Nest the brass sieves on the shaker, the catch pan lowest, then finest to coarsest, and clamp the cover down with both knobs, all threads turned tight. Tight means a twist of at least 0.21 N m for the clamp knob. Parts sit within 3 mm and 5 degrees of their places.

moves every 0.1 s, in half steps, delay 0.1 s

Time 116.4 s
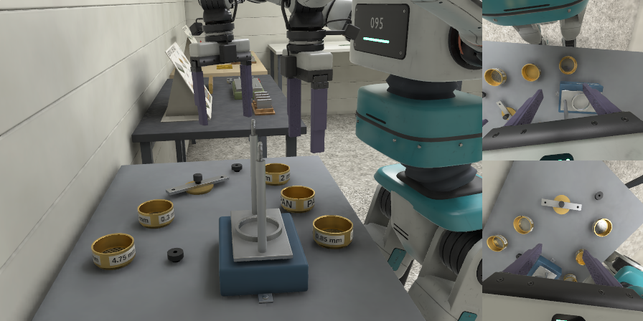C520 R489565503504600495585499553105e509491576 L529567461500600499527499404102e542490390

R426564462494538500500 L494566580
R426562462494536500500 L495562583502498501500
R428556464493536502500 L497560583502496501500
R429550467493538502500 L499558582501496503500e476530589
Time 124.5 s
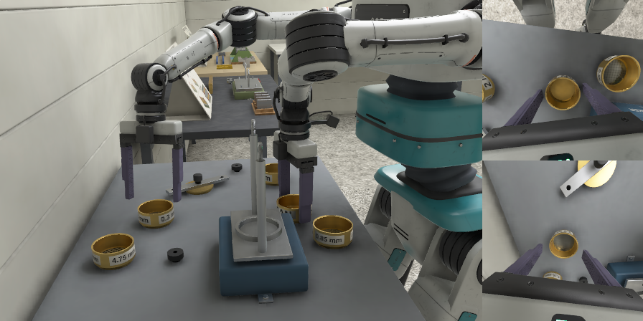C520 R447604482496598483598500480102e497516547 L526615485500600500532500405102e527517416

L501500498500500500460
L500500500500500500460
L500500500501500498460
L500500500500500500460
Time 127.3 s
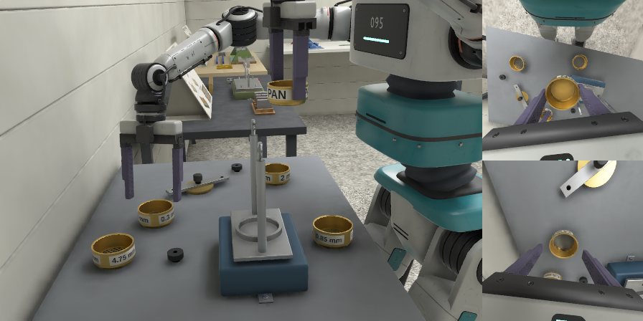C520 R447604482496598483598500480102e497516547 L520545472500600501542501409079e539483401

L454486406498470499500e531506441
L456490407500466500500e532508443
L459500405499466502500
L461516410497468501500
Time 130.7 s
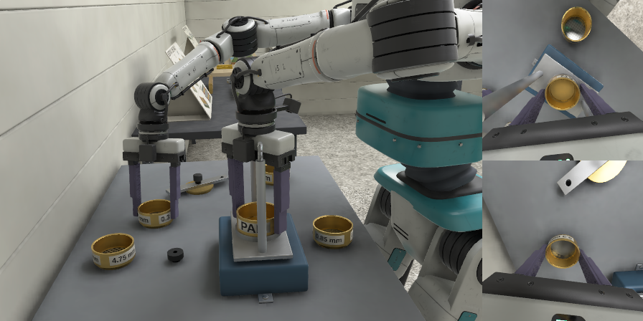C520 R447615482496598483598500480078e498522545 L505597437500600500575500433089e546511376

R500500500500500500490
R500500500500500500490
R500500500500500500490
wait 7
R500476500 L500490500
R499450497 L502478501
R499422497 L504470501
R501402496 L502466501
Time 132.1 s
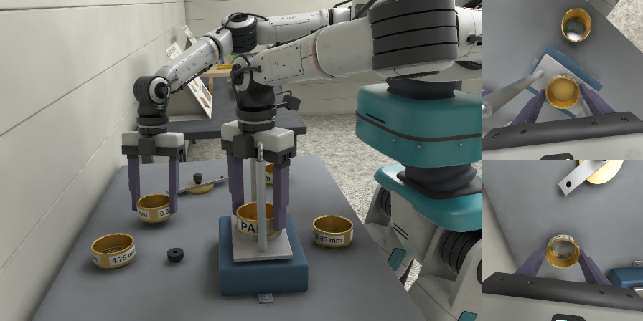C520 R447609482496598483598501480078e497519546 L505595437500600500575500433089e546510376

R507392492 L502454501
R515394486501496498500 L503442497e510466497
R529402476501490498500 L502436475501500498500
R546414465500486500500 L500438451503500497513
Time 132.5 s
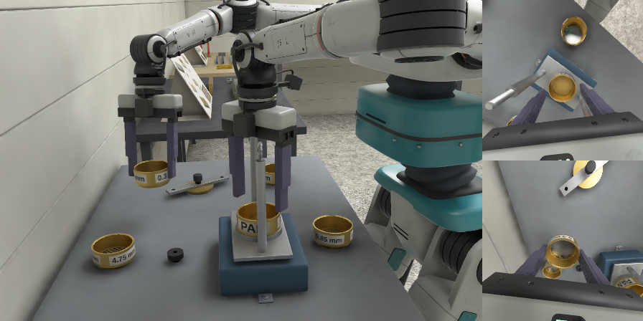C520 R449587480496598483598500482078e498507548 L505585437500600500575500433089e548505376

R566440451500482500500e508458490 L499460428503500497500
R578466440501476498500e506470477 L498484413503500497500
R576478427501472498500e505482461 L499496404504500495500
R567476417500470500500 L500496401506500494500
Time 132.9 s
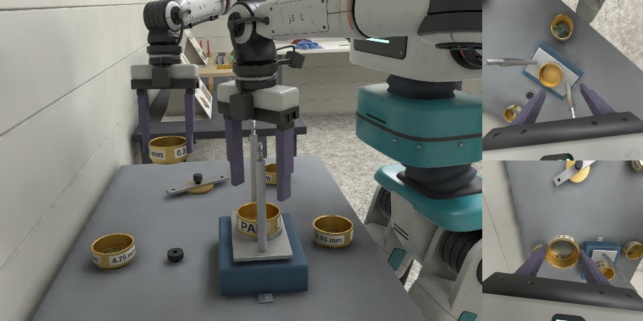C520 R460573471498598483600501493078e500498546 L505575424501600502574500433089e558503367

R555472409500470500500 L507490401508500490500
R543470405498468499500 L512482405510500491500
R546470408498466499500 L514478410509500492500
R558474418499466502500 L513480418507500492500
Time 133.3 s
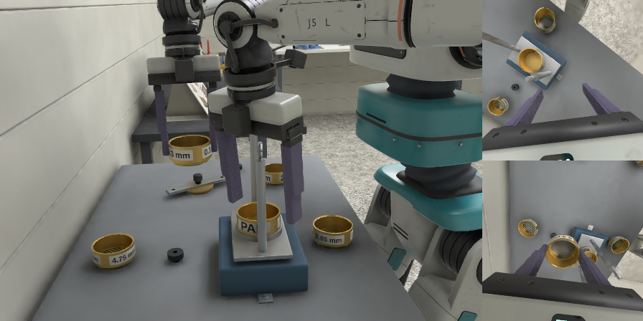C520 R475567450503599483598500520078e502497530 L507573400508599509574501433102e569505360

R576482444499466502500 L500484439
R593496471498466499500 L488490462e497492503
R594522490498470499500 L489494483
R585548500500478500500e497502508
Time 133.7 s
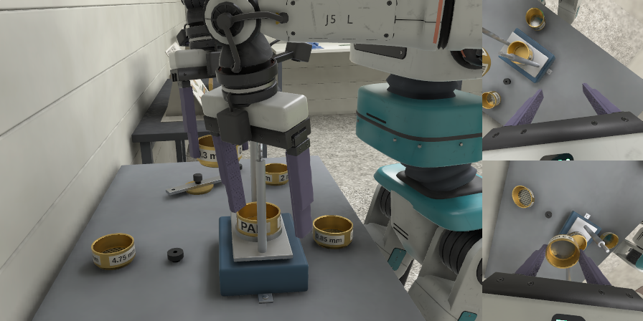C520 R492563437507599484589501545078e505496520 L507569386512598513574500433102e572506358

R557574501501486498500
R528586497 L500500500500498500500
R509574499
R503550499 L499500502500500500500
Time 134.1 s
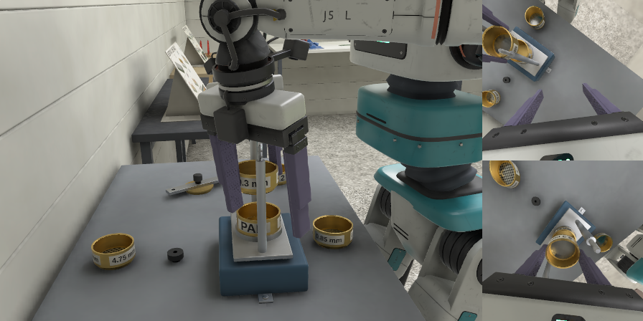C520 R505578436509599485583501555078e504500520 L507569385511599513575500434102e572505358

R501524498
R500508500
R499500502500498500500
hold
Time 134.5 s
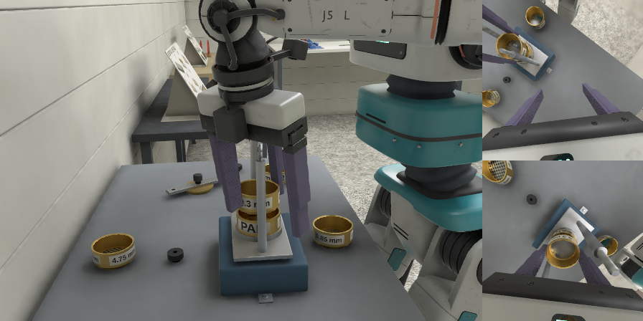C520 R505585436509598485583501555078e503504520 L506569385511599513575500434102e572505358

R500498500500500500500
R500500500
R501506498
R503510499
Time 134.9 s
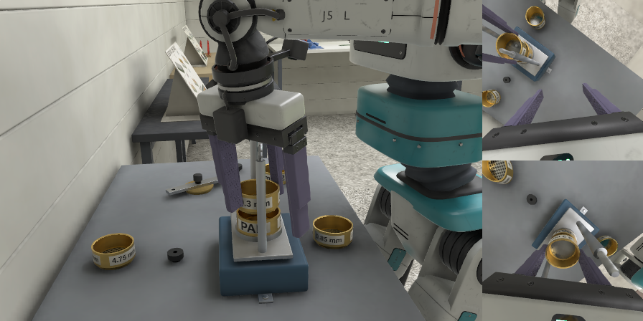C520 R505585436509598485583501556078e503504520 L506569385511599513575500434102e572505358

R500512500
R500512500
R500512500
R500510500
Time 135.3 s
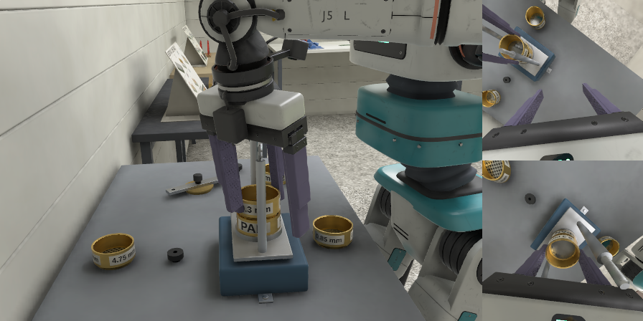C520 R505588436509598485583501556078e503505519 L506569385511599513575500434102e572505358

R500506500
hold
hold
R500502500500500500511
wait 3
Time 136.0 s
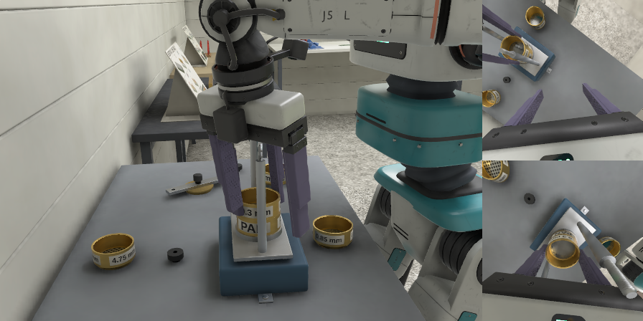C520 R505589436509598485583500556078e503506519 L506569385511599513575500434102e572505358

hold
hold
hold
hold
R499486502
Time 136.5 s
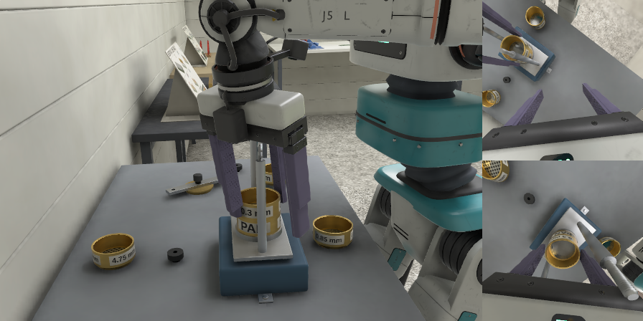C520 R505589436509598485583501556089e503506519 L506569385511599513575500434102e572505358

R499474502 L502502501
R497466501 L513506513
R499460504 L529510527
R499444516499500497500 L553514537
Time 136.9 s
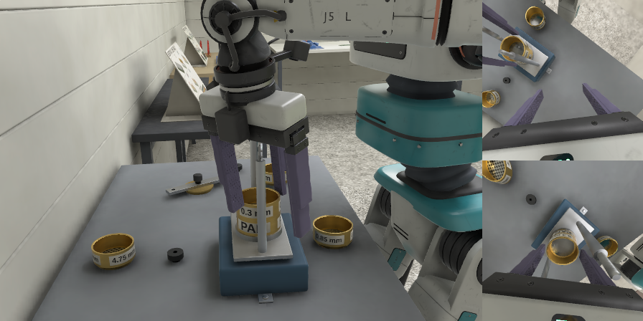C520 R505584436509598485583501556089e503504520 L508570387511599513575500434102e572505358

R497436533497500497500 L574516542
R496454560493500496500 L584516546
R499484584492500493513 L584516552e549506485
R498510599490500492500 L570518566e528500493
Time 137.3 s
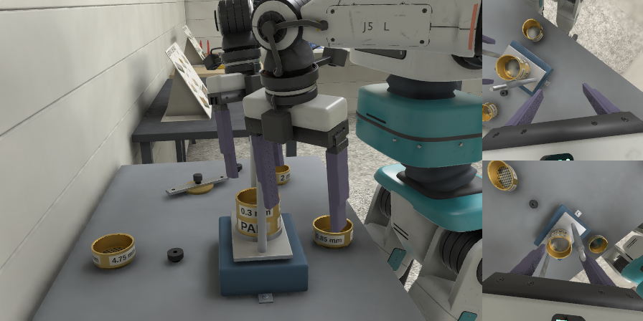C520 R505573444511598482583501556089e501498531 L522573396511599512575500434102e582508354

R501526602488500492500e494518621 L555520580
R503536601489500490500e503530620 L539522590
R503542594487498489500e513538617 L527524594
R505548590485498488500 L518526595
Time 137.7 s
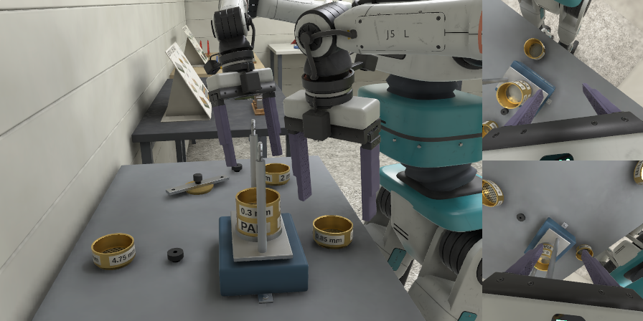C520 R505577466516595473583501555102e500502558 L535577413511599512575500434102e583508354

R507552589485500488500 L514528596
R511550591485500488500 L512532595
R517544593485500488500 L508538594
R521534594487500489500 L507544589
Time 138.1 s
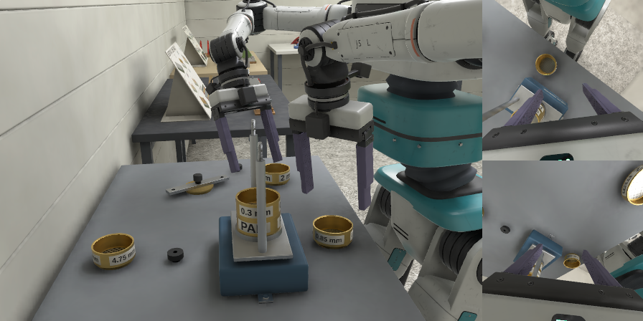C520 R506588486524589462583501556102e507513584 L538584434512599512575499434102e567507360

R524524597489500490500 L509550584e424516556
R527516600491500490500 L513558572
R531510602492500493500 L517562556
R531506602492500493500 L514554534
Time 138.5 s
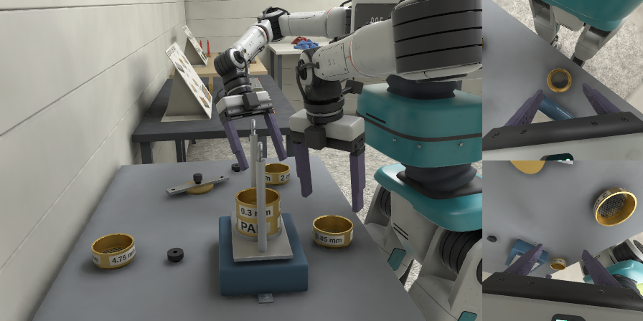C520 R511594508530583453583501555102e524519604 L541595452512599512575499434102e549512373

R531506602492498493500 L506538513
R524516595494498494500 L501520503
R519526585496500494500 L500506500
R509534554497500497500
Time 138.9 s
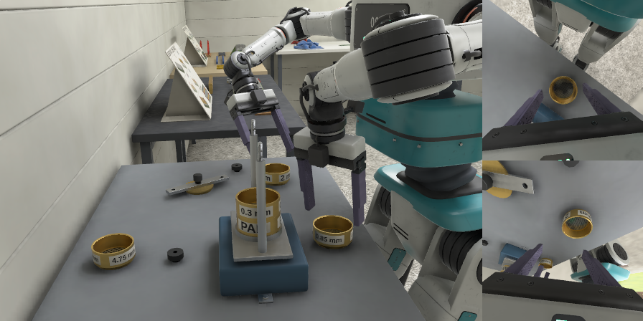C520 R518596530534578447583501555102e545519617 L543604457512599513575500434102e545517377

R501538522
R496524505
R497508501
hold
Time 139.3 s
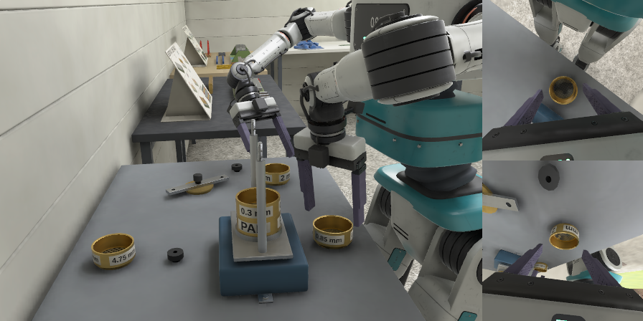C520 R519603538535576446583501555102e548520618 L543604457511599513575500434102e546517377

hold
L500514500
L501528498
L501534498
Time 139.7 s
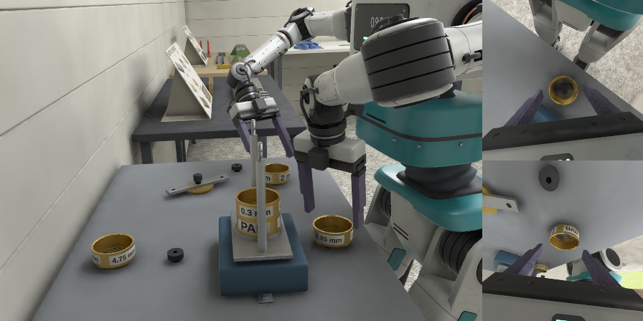C520 R519603538535577446583501555102e548520618 L543606457511599513575500434102e545518377

L500532500
L502528501
L500524500
L500514500
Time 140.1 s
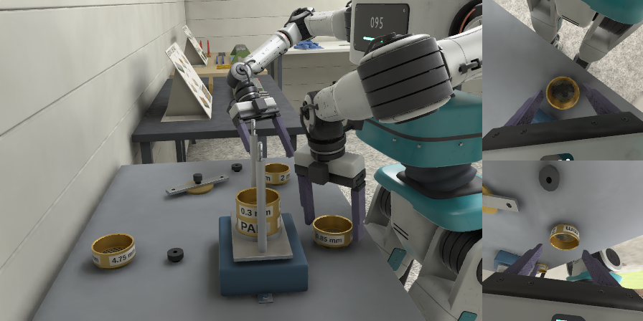C520 R519603538535577446583501555102e548520618 L543613457512599513575500434102e545523377

hold
hold
L500500500501500498460
L500500500501500498460
L500500500500498500460
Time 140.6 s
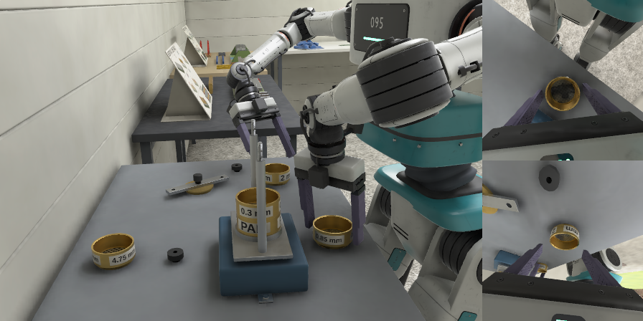C520 R519603538535577446583501555102e548520618 L543614457512598513575500434102e545524377

L500500500499500502460
L500500500500500500490
L500500500500500500490
L500500500500500500490
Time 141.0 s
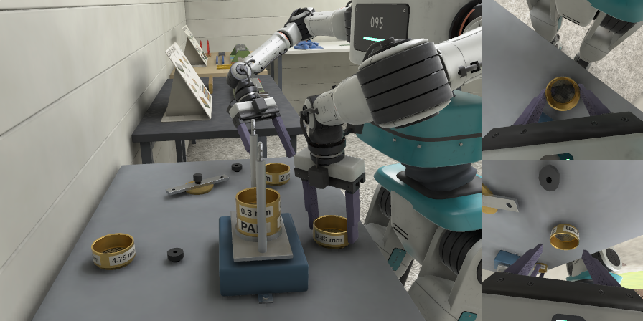C520 R519603538535577446583501555102e548520618 L543614457512598513575500434079e545524377

hold
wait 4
L500480500e497480501
L500458500
L499432502
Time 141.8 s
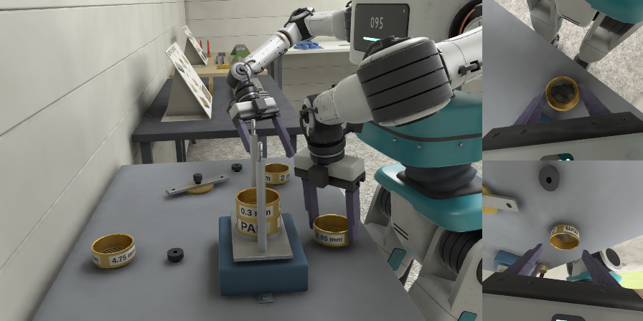C520 R519603538535577446583501555102e548520618 L543613457512598513575500434079e545522377

L500414500
L497406497500498500500
L489406494500494500500
L472414484501488498500
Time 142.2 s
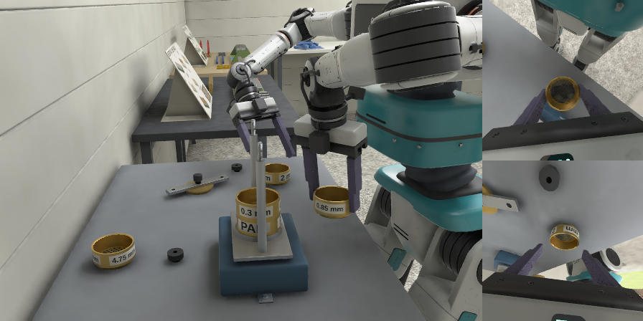C520 R519603538535577446583501555102e548520618 L543595456511599513575500434079e547512375

L455424470501482498500e531458479
L441440456500476500500
L434454446500470500500
L430464440498468499500
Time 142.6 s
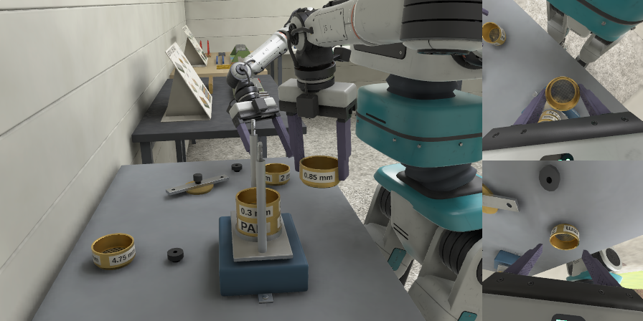C520 R519603538535577446583501555102e548520618 L533578450510598515584500445079e554503370

L427468443498468499500
L419470457499468502500
L414476473499470502500
L427504490497478501500e473496523
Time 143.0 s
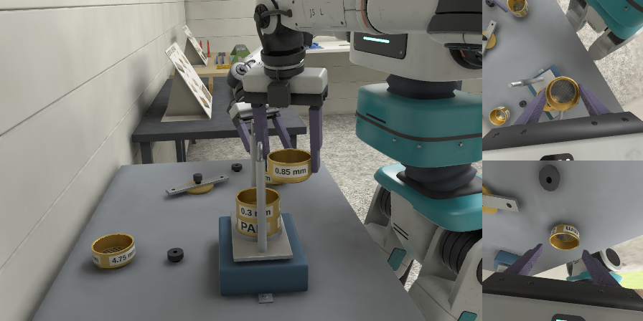C520 R519603538535577446583501555102e548520618 L517570438506598517595500468079e558502367

L446534503497484501500e475506519
L471542505e484514509
L491536501e496512501
L500522500
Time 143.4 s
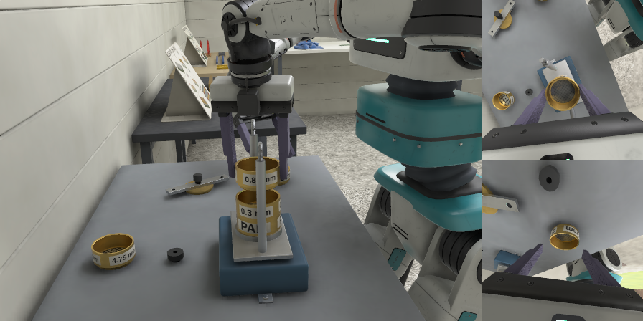C520 R519603538535577446583501555102e548520618 L505574437504598517598499480079e553503371

hold
hold
hold
R501514498501500498500 L500504500
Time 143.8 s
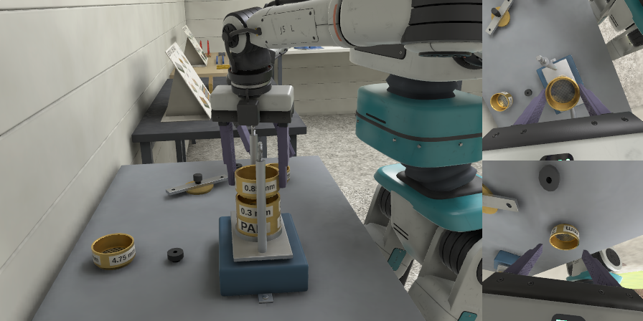C520 R519603538535577446583501555102e548520618 L505577437504599517598500480079e553504371

R503528499 L500510500
R503534499 L499514502503500499500
R500534500 L501512503
R502530501 L500512500
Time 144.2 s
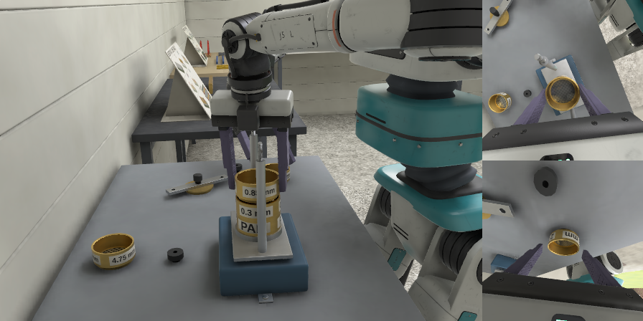C520 R519609537536576446583500555102e545521617 L505580438504598518598499480079e553505371

R500524500 L500510500
R500514500 L500506500
hold
hold
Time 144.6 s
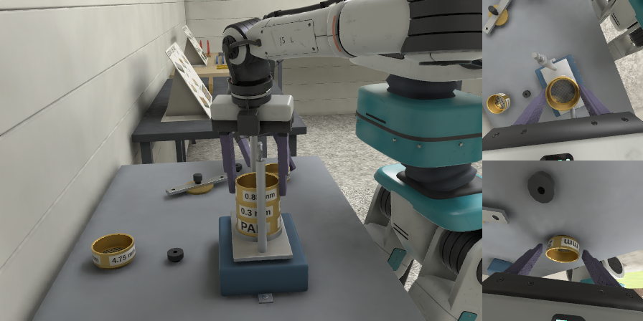C520 R519613537536576446583500555102e543522616 L505581438504598518598500480079e553507371

L500502500500500500500
R500500500500500500460 L500502500500500500510
R500500500500500500460
R500500500500500500460
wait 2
R500498500500500500460
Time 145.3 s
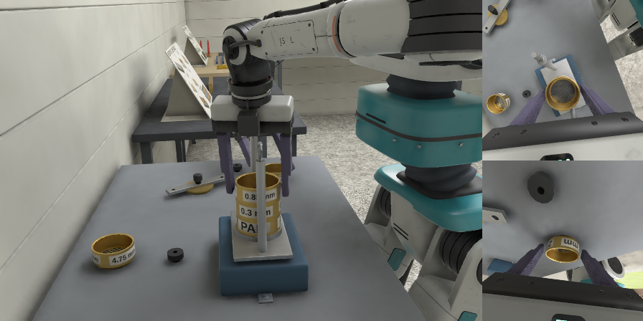C520 R519613537536576446583500555085e543522616 L505582438504598517598500480089e552507371

R500498500500500500490
R500500500500500500490
R500500500500500500490
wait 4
R501478498 L500488500
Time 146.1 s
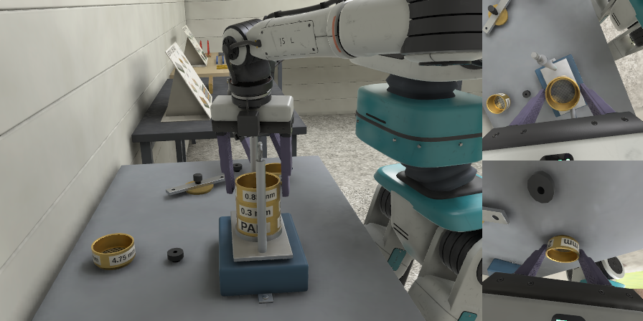C520 R519613537536577446583500555079e543522616 L505582438504598518598500480089e553507371

R501452496 L500476500
R504428495 L501470498
R505408491 L498464499
R506398487 L494446500500498500500
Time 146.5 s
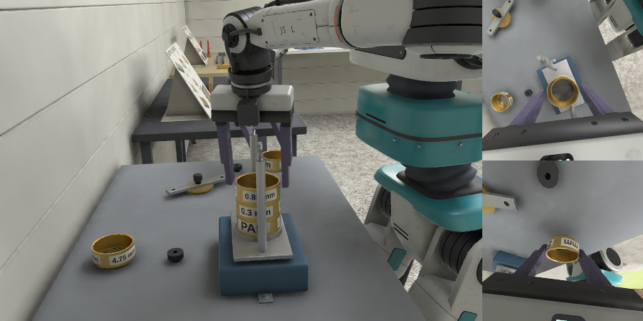C520 R520601537535577447584500555079e547520618 L505576437504598518598500480089e553505371

R505398485 L482434502503494499500
R505398479499502497500 L454442505510486497500
R502400469 L424460506516476497513e480494521
R499408455498504499500 L411486505520470498500e476508521
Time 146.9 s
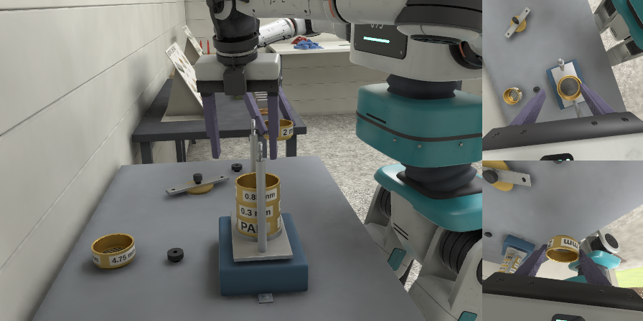C520 R521578533535577446584500554079e552518620 L497563438504597523599499488089e552501373

R497416440498506499500 L410504505521470501500e474518521
R493436422498510499500e448482480 L415514502520470503500e490512509
R488456407498512499500e434478471 L422516499520470505500e487526508
R488468399498514499500e428480463 L432518496520470505500
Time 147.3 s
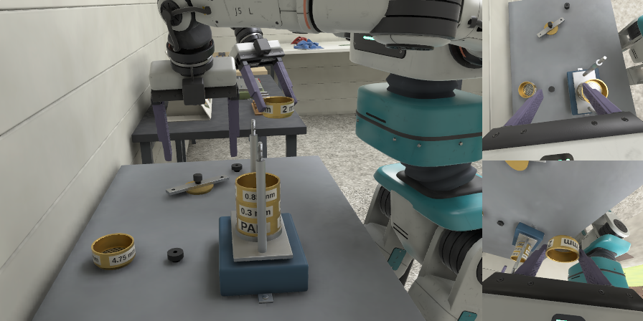C520 R520561518531577445587500549079e544515617 L478564439497593538599499511102e547503377

R489472397498516499500e430476457 L439522494520468505500
R491468397497516501500 L443518493518468508500
R493464398497516501500 L448520493518470508500
R492460400497518501500 L445522494518470508500
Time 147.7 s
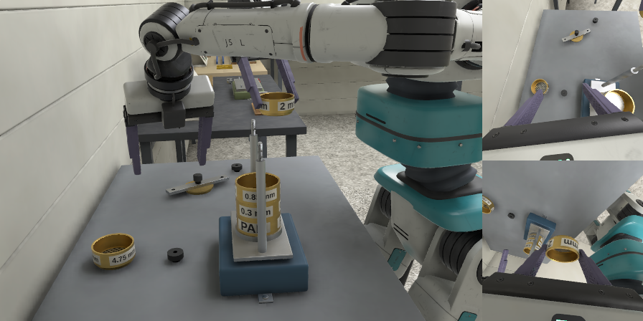C520 R518555498526577442591499540079e528509607 L466568438485587547595499531102e546510377

R491458402497518501500 L441524499518468510500
R490458401497518501500 L439522506517468512500
R488458401497518501500e455450421 L434522513517470512500
R481460402497518501500e463448417 L428526520517470512500
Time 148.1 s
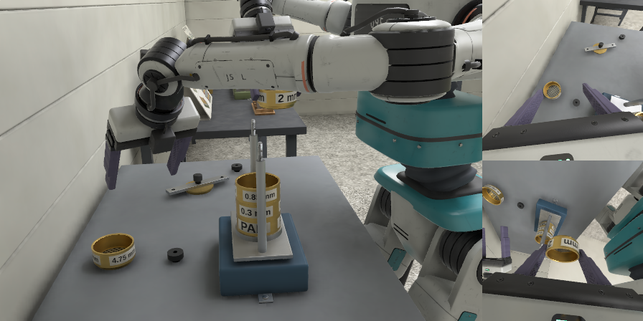C520 R516545473517577439596500527079e514501591 L451573438465577554584500555102e546517376

R473464402498518499500e469452413 L424534525514470513500
R464470401497516501500 L430554525513472513500
R461482404497516501500 L442574520511476512500
R462514413497514501500 L466588512508486509500e491552526
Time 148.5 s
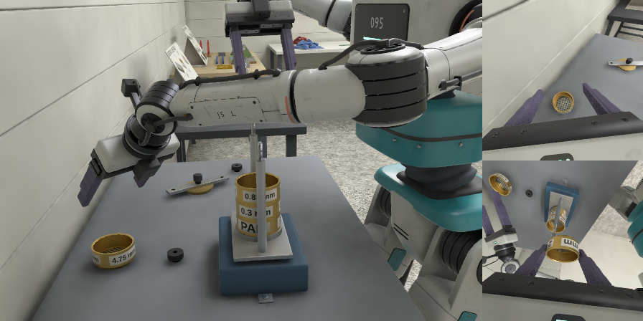C520 R511538451509577437599500514079e507490571 L436583443447567552570499572102e542525382

R468550428497512501500 L489590502502494505500
R477574450497508501500 L499574497
R487584470 L502550501
R493588483499502502500e487526476 L500524500
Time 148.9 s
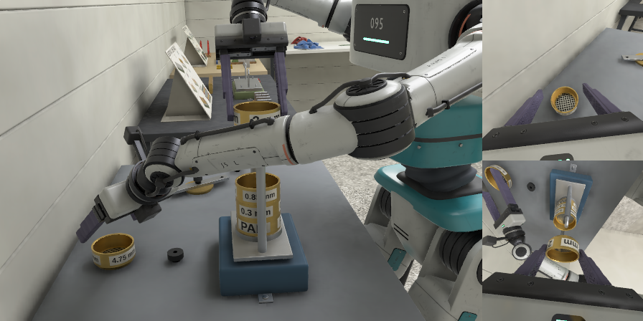C520 R505550437505577436600500507079e503491556 L433601443443564551567500575102e540536387

R497588490e490524480
R499572496 L500500500
R501548498
R500524500
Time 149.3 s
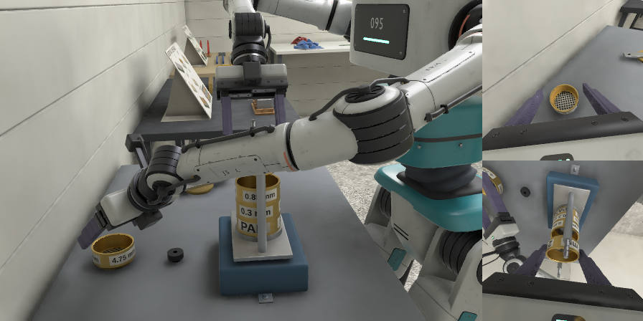C520 R505567435504577436600501507079e500497552 L433603443443564551566500575102e541538388

hold
hold
hold
R500504500498500499500 L500512500
R500510500 L502526501
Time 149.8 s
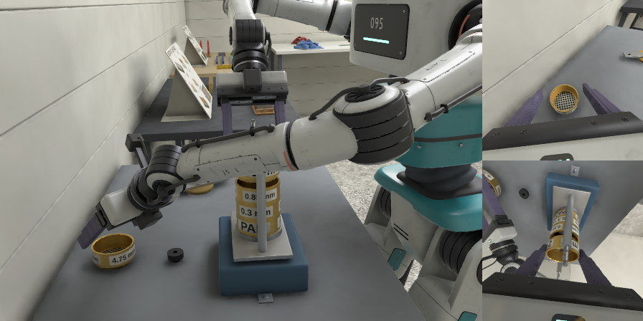C520 R505569435504577436600501507079e500498551 L433603443443564551566500575102e541538388

R500512500 L502534501
R500512500 L500534500500498500500
R500512500 L500530500
R500512500 L500524500
